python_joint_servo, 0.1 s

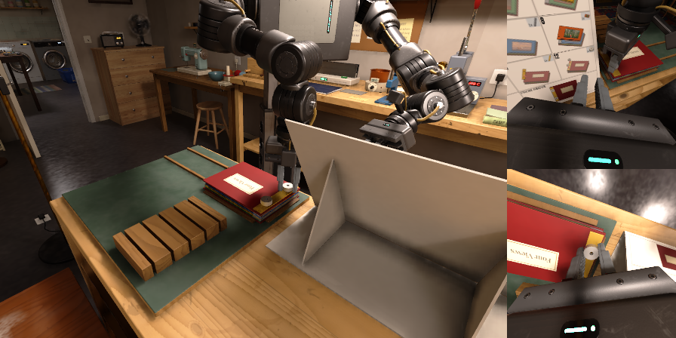R joints 82 16 -100 59 -76 0 157, 619 -202 55, -1 0 -100, 40 92 0, 24. L joints 56 5 -40 52 -60 -4 -163, 665 -67 135, 20 -86 -48, -98 -14 -15, 15. Torso joints 834. Base. Camera 1156 -391 413, -86 17 -48, 19 98 0
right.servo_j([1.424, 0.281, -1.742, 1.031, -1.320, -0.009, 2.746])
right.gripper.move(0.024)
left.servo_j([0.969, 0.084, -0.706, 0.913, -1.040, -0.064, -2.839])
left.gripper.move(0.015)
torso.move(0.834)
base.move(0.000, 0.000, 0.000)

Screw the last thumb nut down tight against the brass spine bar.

right.servo_j([1.436, 0.280, -1.772, 1.045, -1.303, 0.010, 2.589])
right.gripper.move(0.039)
